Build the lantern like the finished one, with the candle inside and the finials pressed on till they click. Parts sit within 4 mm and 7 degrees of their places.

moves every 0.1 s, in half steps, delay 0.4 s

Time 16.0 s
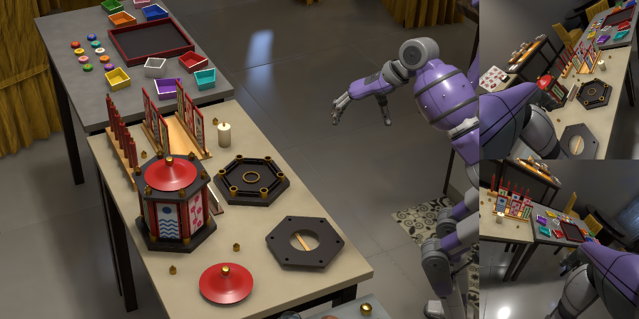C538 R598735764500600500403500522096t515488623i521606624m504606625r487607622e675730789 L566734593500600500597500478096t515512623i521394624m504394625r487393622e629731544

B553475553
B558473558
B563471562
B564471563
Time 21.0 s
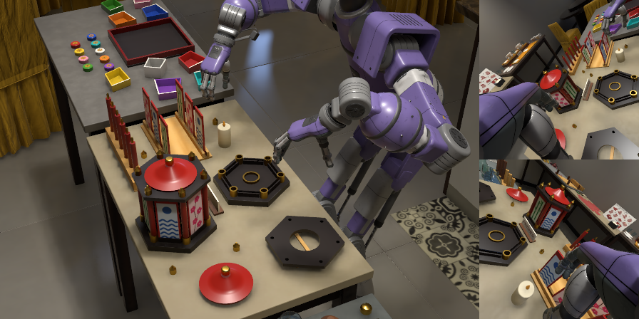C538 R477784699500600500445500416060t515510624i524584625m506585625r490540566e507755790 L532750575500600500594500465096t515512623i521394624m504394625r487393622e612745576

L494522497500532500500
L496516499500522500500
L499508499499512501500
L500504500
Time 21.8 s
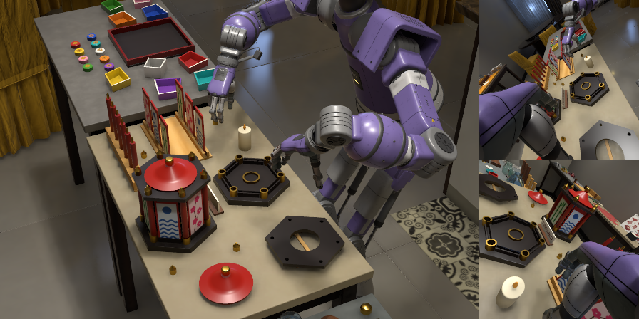C538 R481795691500600500456500410061t515509624i524585625m506585625r490540567e508763784 L530760574500600500570500429096t515512623i521394624m504394625r487393622e605747575

R532500491500474500500
R539500490500466500500
R545500486500462500500
R543500488500462500500
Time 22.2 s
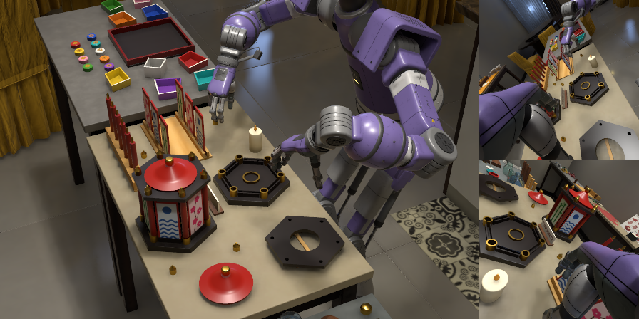C538 R481795691500600500458500409061t515509624i524585625m506585625r490540567e508763784 L530760574499600500570500428096t515512623i521394624m504394625r487393622e605747575

R545500486500462500500
R546500488500462500500
R546500488499462499500
R543500488499464499500
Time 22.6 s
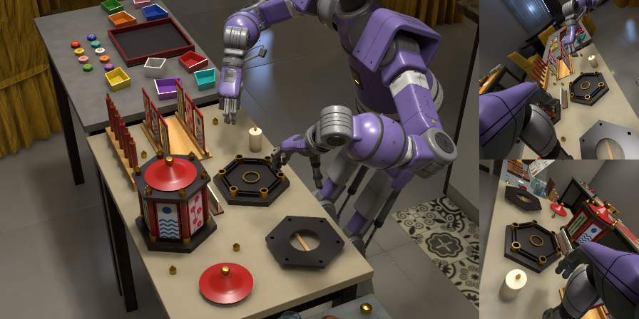C538 R489795689500600500480500402061t515509624i524585625m506585625r490540567e507762784 L530760574499600500570500429096t515512623i521394624m504394625r487393622e605747575

R533500490500472500500
R524500495500478500500
R513500498
hold
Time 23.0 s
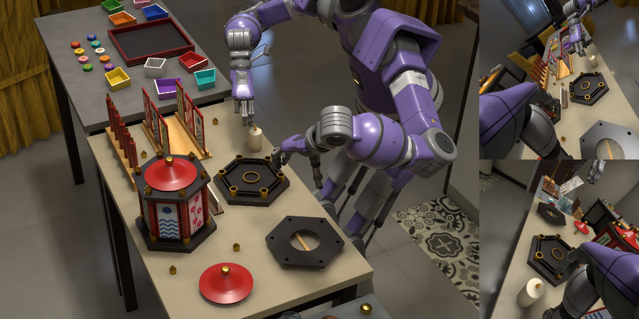C538 R499795687500600500508500400061t515509624i524585625m506585625r490540567e505763782 L530760574499600500570500429096t515512623i521394624m504394625r487393622e605747575

hold
hold
R497518500
R496536499
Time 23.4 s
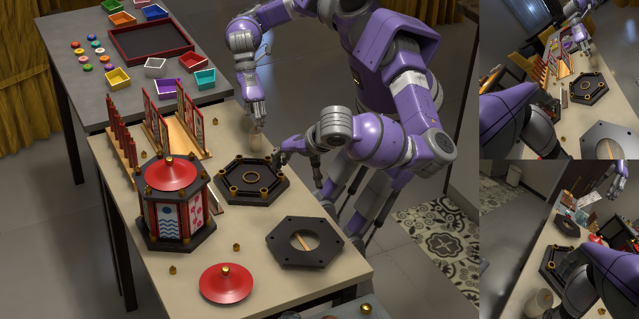C538 R505795685500600500524500403061t515509624i524585625m506585625r490540567e504765779 L530760574499600500570500429096t515512623i521394624m504394625r487393622e605747575

R497550500
R499556499
R500552500
R500544500
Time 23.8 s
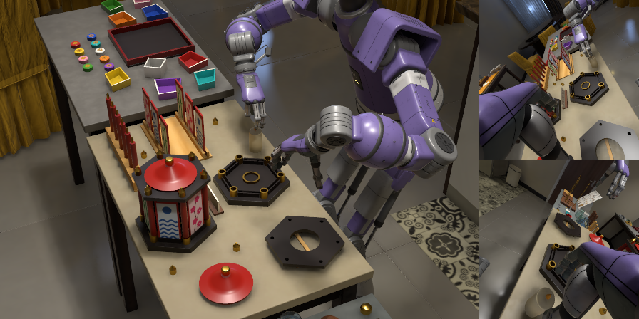C538 R504797685500600500524500403061t515509624i524585625m506585625r490540567e505765779 L530760574499600500570500429096t515512623i521394624m504394625r487393622e605747575

R500524500
hold
hold
hold
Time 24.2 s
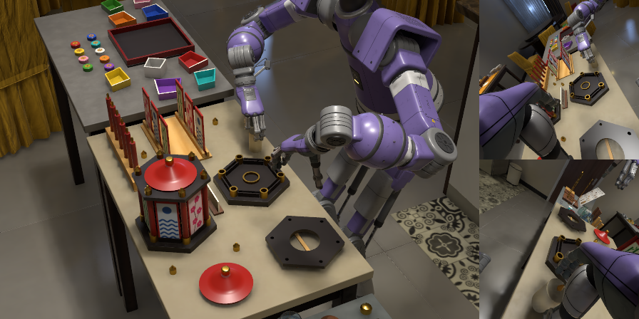C538 R504809685500600500524500403061t515509624i524585625m506585625r490540567e509769780 L530760574499600500570500429096t515512623i521394624m504394625r487393622e605747575

Rt500505500i500495500m500495500
hold
Rt500505500i500495500m500495500
Rt500504500i500495500m500495500
Rt500504500i500495500m500495500
Rt500504500i500495500m500495500
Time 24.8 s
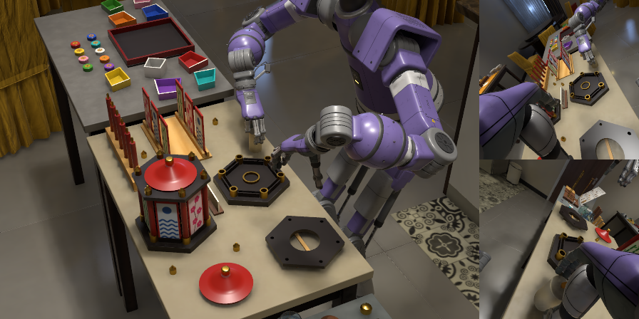C538 R504810685500600500524500403056t515511624i524582625m506582625r490540567e509769780 L530760574499600500570500429096t515512623i521394624m504394625r487393622e605747575

Rt500504500i500495500m500495500
Rt500504500i500495500m500495500
Rt500504500i500495500m500495500
Rt500504500i500495500m500495500
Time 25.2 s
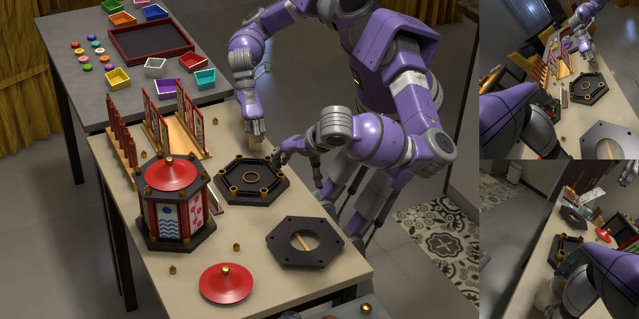C538 R504810685500600500524500403046t515516624i524577625m506577625r490540567e509769780 L530760574499600500570500429096t515512623i521394624m504394625r487393622e605747575

Rt500501500i500499500m500499500
Rt500509498i499497499m500497498r500500498
Rt501518496i499493498m500493497r500500497
Rt502523494i499490497m500490496r500500497
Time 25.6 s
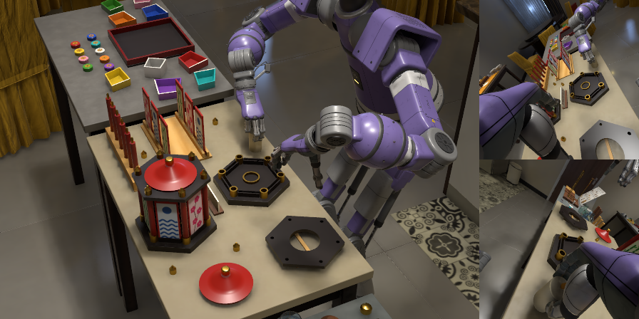C538 R504810685500600500524500403036t515520625i524570626m506571626r490540567e509769780 L530760574499600500570500429096t515512623i521394624m504394625r487393622e605747575

R500490500t502521495r500500497
R500470497t502521495i499489498m499489497r500500497
R498454479r500500497
R495448449r500500497
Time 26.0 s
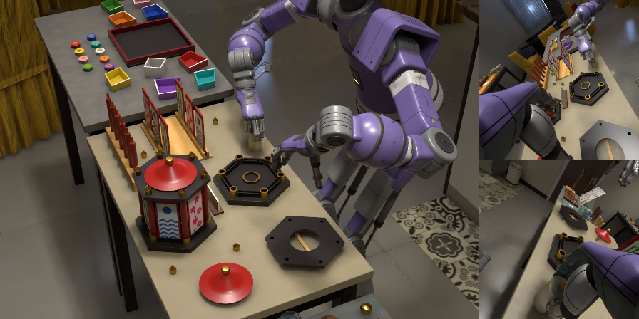C538 R504810685500600500524500403033t515522624i524570625m506570625r490540564e509769780 L530760574499600500570500429096t515512623i521394624m504394625r487393622e605747575

R493454424
R491464408i498489497r500501497
R491476400
R492484398
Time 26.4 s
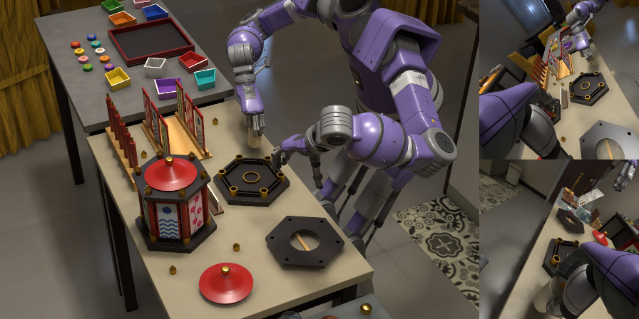C538 R504802680500600499524500403032t515522624i524569626m506569625r490540560e505769774 L530760574499600500570500429096t515512623i521394624m504394625r487393622e605747575

R493490397r500501499
R492500398
R493516421
R496532456t501522494r500501499
